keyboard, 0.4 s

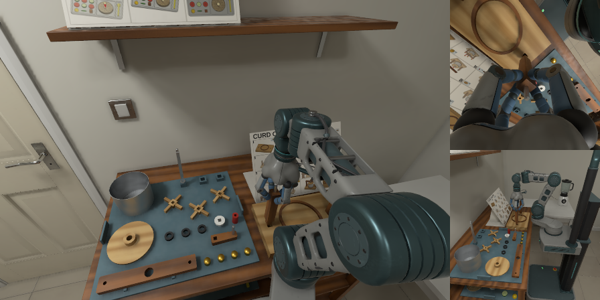R 159 502 414, -1 100 0, -98 0 -20, 22, tips 0 -18 157, 21 0 157, 0 23 157, -20 0 157. Base. Head -13 38. Camera 708, 0 62 79, 100 0 0

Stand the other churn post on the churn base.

> d3 f11 s2 x15 thumb 0 -1 1
